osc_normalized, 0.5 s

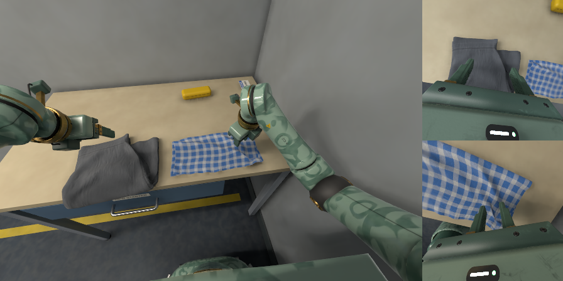R 506 -149 867, 19 0 -98, 56 -82 11, 29. L 480 290 974, 53 3 -85, 5 -100 0, 80. Base. Head -6 52. Camera 161 -7 1318, 62 -6 -78, -10 -100 0

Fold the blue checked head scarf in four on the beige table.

[0.200, 0.142, 0.135, -0.035, 0.058, 0.192, 0.19, 0.000, 0.000, 0.000, 0.000, 0.000, 0.000, -0.46, 0.000, 0.000, 0.000, 0.000, 0.000]
